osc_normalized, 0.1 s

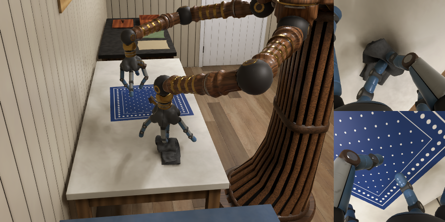R 765 -153 918, -9 0 -100, 100 -4 -9, 40, tips 0 -29 179, 146 0 157, 0 30 179, -146 0 157. L 591 298 870, -3 -20 -98, -17 -97 20, 3, tips 0 4 178, 115 0 177, 0 -19 178, -124 0 174. Base. Camera 588 1584 1689, 0 -88 -47, -100 0 0

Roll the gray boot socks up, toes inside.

[0.000, 0.000, 0.000, 0.000, 0.000, 0.000, 0.59, 0.000, 0.000, 0.000, 0.000, 0.000, 0.000, 0.000, 0.000, 0.000, 0.000, 0.000, 0.000, -0.005, 0.031, 0.025, -0.108, 0.022, 0.021, 1.00, 0.000, 0.000, 0.000, 0.000, 0.000, 0.000, 0.000, 0.000, 0.000, 0.000, 0.000, 0.000, 0.000, 0.000, 0.000]
